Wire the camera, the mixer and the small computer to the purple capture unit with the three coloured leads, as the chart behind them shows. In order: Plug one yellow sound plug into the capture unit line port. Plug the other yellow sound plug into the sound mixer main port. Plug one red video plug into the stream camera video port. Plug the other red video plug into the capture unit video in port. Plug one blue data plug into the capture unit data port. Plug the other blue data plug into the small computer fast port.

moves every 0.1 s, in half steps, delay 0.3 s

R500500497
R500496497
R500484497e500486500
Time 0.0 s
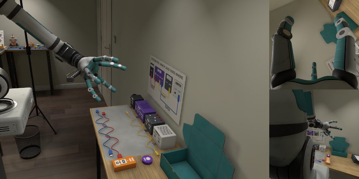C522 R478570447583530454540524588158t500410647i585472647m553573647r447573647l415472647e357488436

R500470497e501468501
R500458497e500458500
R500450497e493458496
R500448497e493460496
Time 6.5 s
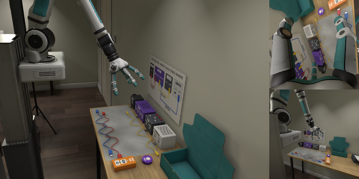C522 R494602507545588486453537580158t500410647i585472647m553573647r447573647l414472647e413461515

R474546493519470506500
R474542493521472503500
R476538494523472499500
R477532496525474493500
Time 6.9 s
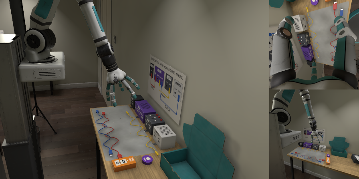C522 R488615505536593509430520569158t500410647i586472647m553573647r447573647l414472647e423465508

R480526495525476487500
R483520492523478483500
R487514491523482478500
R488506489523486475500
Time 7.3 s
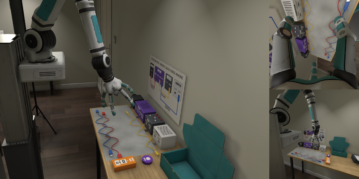C522 R484622505536588530419513558158t500410647i586472647m553573647r447573647l414472647e431472497

R491502486520488472500
R493498483515490468500
R495494479514494467500
R495492479511498467500
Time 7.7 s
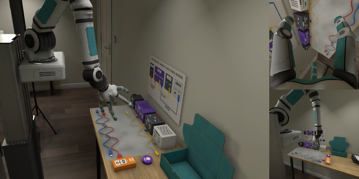C522 R482624504545575549415519549158t500410647i586472647m553573647r447573647l414472647e435479483

R496490478508500467500
R496490480506502473500
R496492483505502480500
R497494489502502486500
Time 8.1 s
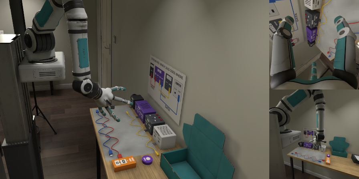C522 R482623500559557557420536548158t500410647i586472647m553573647r447573647l414472647e434487471

R497496494501502490500
R497496497
R499498499500500497500
R499498499500500497500
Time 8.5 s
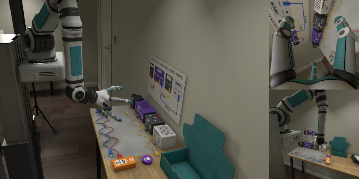C522 R481621496568547557426546550158t500410647i586472647m553573647r447573647l414472647e433491466

R499498499500500497500
hold
hold
hold
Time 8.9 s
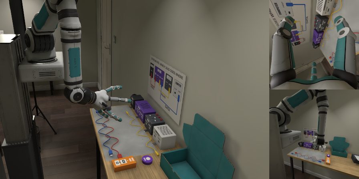C522 R481621495569545557428548550158t500410647i586472647m553573647r447573647l414472647e433491465

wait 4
R496498502
hold
hold
hold
Rt500484491i495502501m497496501r503496501l486496492
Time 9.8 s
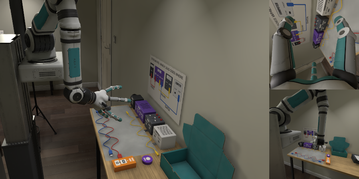C522 R481620496569545557428548550158t500410647i586472647m553573647r447573647l414472647e433491465

Rt500475484i481506505m489484505r511484505l485495491
Rt500475483i481506505m489484505r511484505l484495491
Rt500485488i481506504m488484504r512484504l485495490
Ri481506502m488484502r512484502l487496490
Ri481506501m488484501r512484501
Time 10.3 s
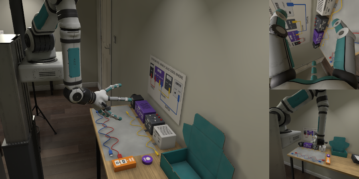C522 R481620495569545557428548550158t500385631i569477651m543559651r457559651l399467638e433491465

Ri481506500m488484500r512484500
Ri483506499m488484498r510486499
Ri485505499m489484497r509487499
Ri486505499m489485496r509488499
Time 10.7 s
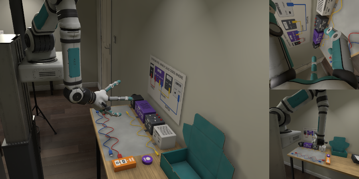C522 R481620495569545557428548550134t500382627i550484653m531543652r469543652l389464630e433491465

Ri487504499m489485495r508489499
Ri487504498m489486494r508489498
R500500503i487504497m490486493r508489497
R502506513499494499500i487504497m490486492r508489497
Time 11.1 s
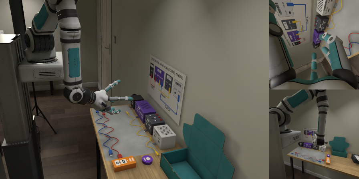C522 R481620495569545557428548550106t500381627i533490651m518524648r480528651l388464629e433491465

R506516527496486499500i488504497m491487491r508490497
R511528542491480498500m491488490
R514534553490474496500m492488489
R513538560488470495500m492489488r501498499
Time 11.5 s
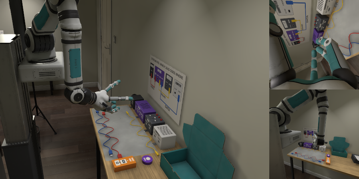C522 R482622498566545560426549546082t500381627i518494648m505508640r489515648l388464629e435493466

R513542563488468495500m493490487
R515542564488468495500m493491487
R515542564488468495500m494491486
R515542564487466496500m494492486
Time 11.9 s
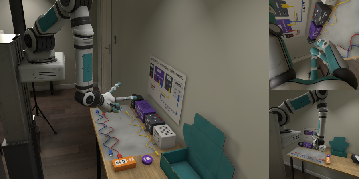C522 R485631511554549569420554524077t500381627i513496647m496494626r492512647l388464629e446499472

R515542564486466495500m495493485
R516540563487468494500m497496488
R515540564488468495500m498498491
R515540564487468496500m499499493
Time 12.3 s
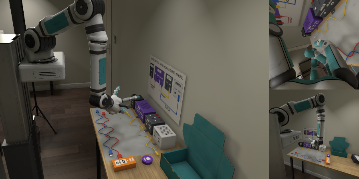C522 R489641525537554576419558498085t500381627i513496647m489484609r492511647l388464629e457506482

R515540564487468496500m500500493
R513542563488468495500m500500494
R515540564488468495500m501501495
R515540564488468495500
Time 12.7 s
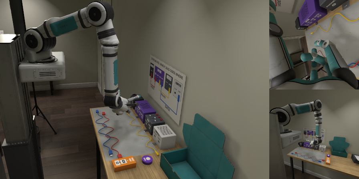C522 R493651540519561577424559472087t500381627i513496647m487482598r492511647l388464629e464512495

R515542564487468494500
R515542564487468494500
R516540563488470495500
R513536557490472496500
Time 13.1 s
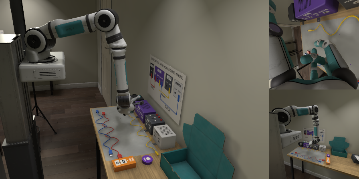C522 R496661554502567574436558449086t500381627i513496647m488483593r492511647l388464629e469520509

R511532550490474496500
R509524538493480496500
R507516528494486497500
R502510518496490499500
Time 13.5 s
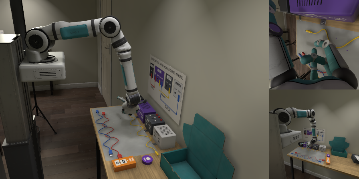C522 R499669567488573567451554432086t500381627i513496647m488483593r492511647l388464629e471528522

R502506513497494497500
R502504507499496499500
R499504504
R500502503500498500500
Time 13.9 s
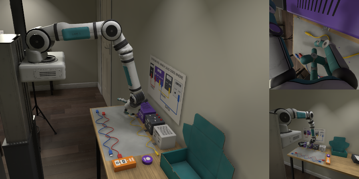C522 R501673572484576563458553426086t500381627i513496647m488483593r492511647l388464629e471531527

R500500503
hold
hold
hold
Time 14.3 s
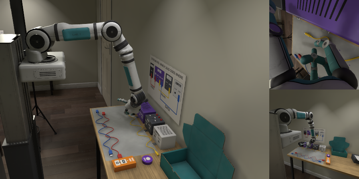C522 R501674573483576563459552425086t500381627i513496647m488483593r492511647l388464629e472532528

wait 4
R498498496
hold
hold
hold
R494502513
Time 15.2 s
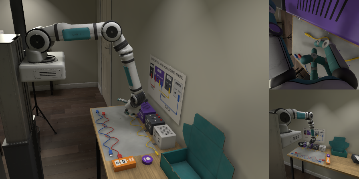C522 R501673573483576563459552425086t500381627i513496647m488483593r492511647l388464629e472532528

R489508530499500499500
R483516549
R480518558
R481518553
R484518542
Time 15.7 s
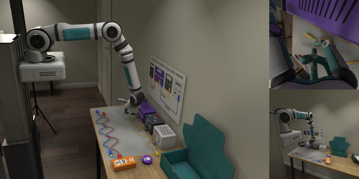C522 R499675577483577562460552425086t500381627i513496647m488483593r492511647l388464629e471533533

R490516526501498499500
R495516512
R497516503500500500500
R499514499
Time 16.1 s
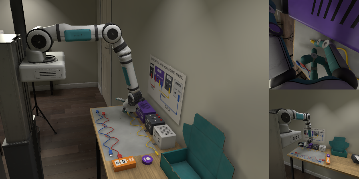C522 R496680589483577562460552424086t500381627i513496647m488483593r492511647l388464629e470537539

R499508499t500502501
Rt500504503i501500500
Rt500505504i503501500r501502501
Rt500506505i504502500r501503501
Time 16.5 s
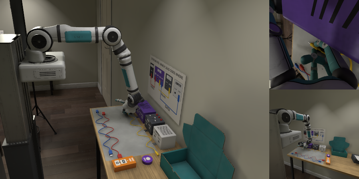C522 R496682590483576562461553425087t500380626i512495647m488483593r491510646l388464629e470540540

Rt500507505i505502500r502504501
Rr502505501
Rt500505503i503500501
Rt500504501i492502499r507494498
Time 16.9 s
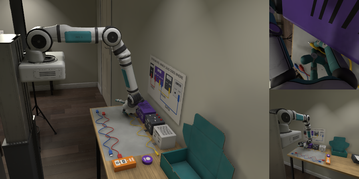C522 R496682590484576563461554425086t500381627i514496646m488483593r491511647l388464629e470540540

Rt500502500i484504491r511487490
Rt500502500i486504491r510488491
Rt500502501i490505491r508492492
Rt500501502i492506493r509495494
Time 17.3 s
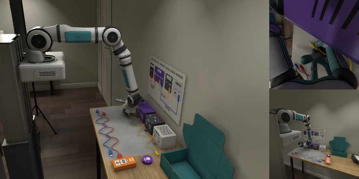C522 R496682590484576563461554425084t500382627i513497646m488483593r493510647l388464629e470540540

Rt500500502
Rt500501503r508495495
hold
R496504499
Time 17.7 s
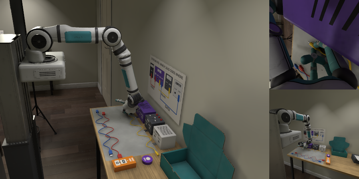C522 R496683590484576563461554425085t500380627i512496644m488483593r493508645l388464629e470540540

hold
hold
R496484499
R496466499
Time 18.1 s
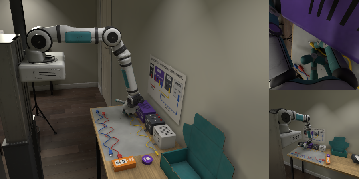C522 R496683590484576563461554425085t500379627i512496644m488483593r493508645l388464629e470541540

R499464499t500493494
R499470499t500493494
R499482499t500495496
Rt500501501
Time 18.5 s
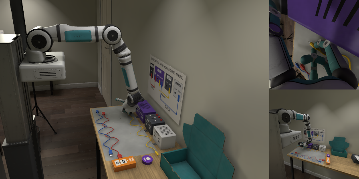C522 R496679590483576562460553425084t500382629i512497644m488483593r493508645l388464629e469535540

Rt500503502
Rt500502501
Rt500500499i491503498r507491495
Rt500495496i485504490r510487490
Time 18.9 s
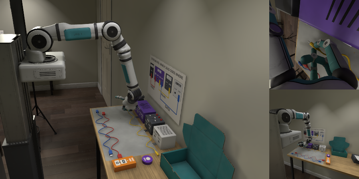C522 R496676590483577562460552424087t500376624i512497644m488483593r493508645l388464629e469533540

hold
Ri485506488r511491490
Rt500501501i488507490
Rt500501501r513494492
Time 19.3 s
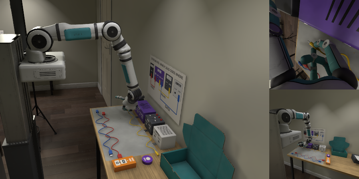C522 R496676590483577562460552424086t500377624i510495645m488483593r492505645l388464629e469533540

hold
hold
hold
hold
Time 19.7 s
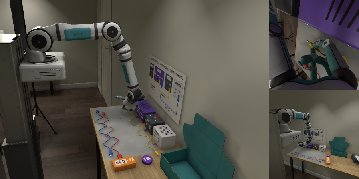C522 R496676590483577562460552424087t500376624i510495643m488483593r492505644l388464629e469533540

R483494492500498500500
R467490486500496500500
R448484480500494500500
R432482477500492500500
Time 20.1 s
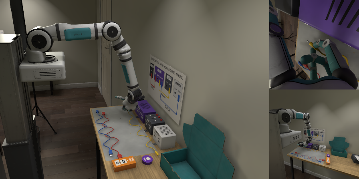C522 R493675589482577561461552424087t500377624i510495643m488483593r492505644l388464629e469533540

R414480479500492500500
R402480487501490501500
R398484508501492501500
R401490532500494500500
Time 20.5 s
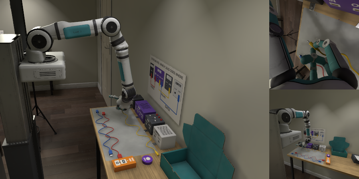C522 R477672585479577560465552422087t500377624i510495643m488483593r492505644l388464629e468525540

R410494548
R425498553501502501500
R452500538501512501500
R482500514500522500500
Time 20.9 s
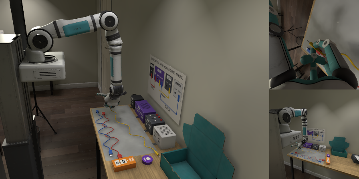C522 R457670594477577560468552421087t500377624i510495643m488483593r492505644l388464629e463520550

R511500491500530500500
R530502479500536500500
R538502473500538500500
R538502473500538500500
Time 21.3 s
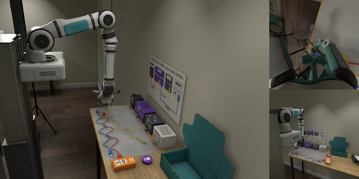C522 R455670597486577562456552426087t500377624i510495643m488483593r492505644l388464629e460520555

R538502473500536500500
R538502473500536500500
R537502474500538500500
R537502474499538499500
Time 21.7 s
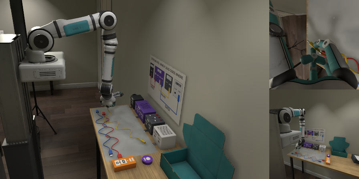C522 R464671591503577564437551441087t500377624i510495643m488483593r492505644l388464629e462521551

R540500474499536499500
R540500474500536500500
R537502474500538500500
R537502474499538499500
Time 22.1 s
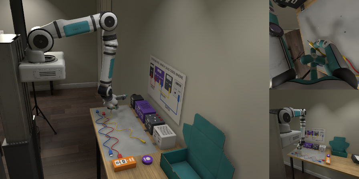C522 R474672585523577559422551464087t500377624i510495643m488483593r492505644l388464629e463522549

R538502475499536499500
R538502475497536500500
R538502475497538500500
R538500475499538499500
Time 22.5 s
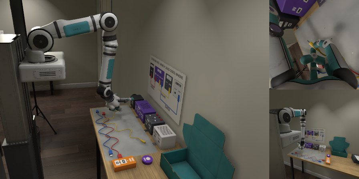C522 R483673579538578550415550487087t500377624i510495643m488483593r492505644l388464629e464523549

R538502475500538500500
R538502475500536500500
R540502477499536499500
R539502478497534500500
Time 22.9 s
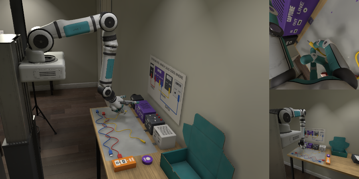C522 R491674574549578538414550508087t500377624i510495643m488483593r492505644l388464629e463523551

R535504485497526500500
R532504494499518499500
R523504499
R516504501500504500500
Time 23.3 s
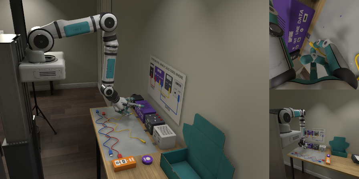C522 R500675570556579525418550528087t500377624i510495643m488483593r492505644l388464629e462524553

R511502499
R506500500
R503500500
hold
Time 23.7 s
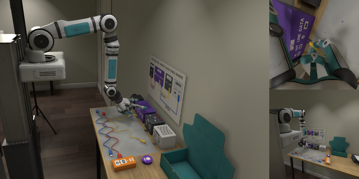C522 R504676570558579522420550532087t500377624i510495643m488483593r492505644l388464629e463525553

R501498499
hold
hold
hold
